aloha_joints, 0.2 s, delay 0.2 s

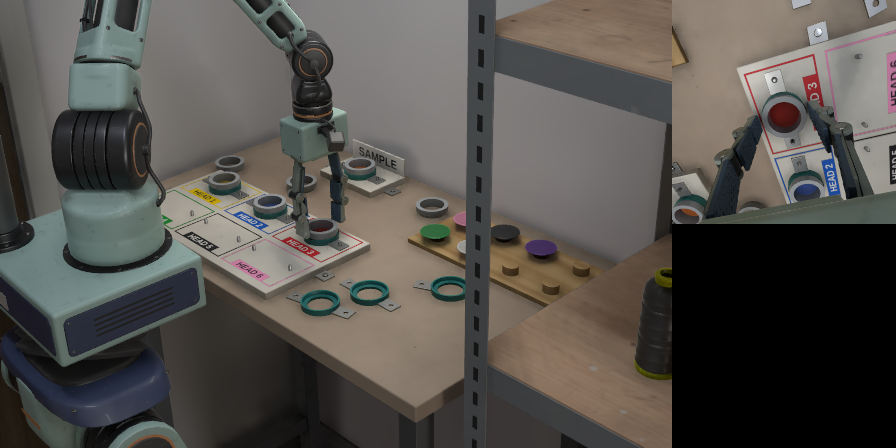R joints -44 34 -43 124 39 36 61, 419 51 52, 1 -1 -100, -100 -3 -1, 64. Torso joints 398. Base. Camera -537 -1224 876, 54 70 -47, 77 -63 -5
[-0.775, 0.589, -0.750, 2.172, 0.685, 0.625, 1.070, 0.46, 0.398, 0.000, 0.000, 0.000]

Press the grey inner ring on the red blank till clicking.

[-0.791, 0.573, -0.770, 2.170, 0.663, 0.642, 1.087, 0.46, 0.398, 0.000, 0.000, 0.000]
